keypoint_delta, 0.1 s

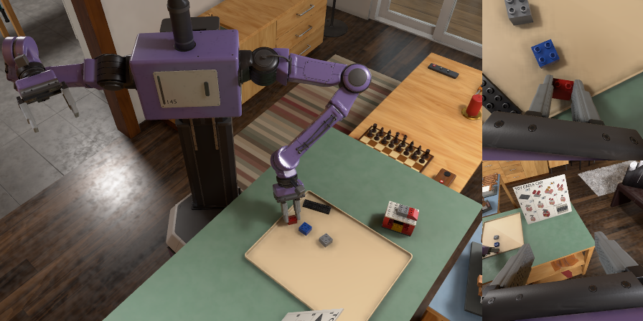R -509 726 815, 48 48 -73, -81 -7 -58, 94. L 114 1223 835, 11 88 -46, -97 0 -23, 31. Camera 2033, -4 74 67, 100 5 0

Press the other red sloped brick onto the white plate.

R500500500 L500500500514500503486500497
